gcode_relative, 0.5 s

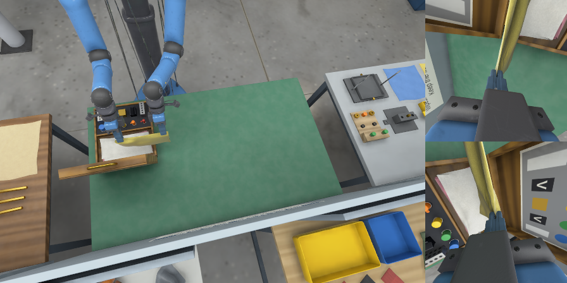R 614 -160 178, 47 1 -88, 88 1 47, 3. L 613 39 178, 46 1 -89, -89 -1 -46, 3. Base. Camera 1038 120 1166, -32 13 -94, 20 98 7

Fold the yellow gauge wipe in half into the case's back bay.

T1 G91 G1 X17.3 Y-80.4 Z-1.7 A0.0 B0.0 C0.0 S5.6
T2 G91 G1 X17.2 Y-80.3 Z-1.3 A0.0 B0.0 C0.0 S5.7
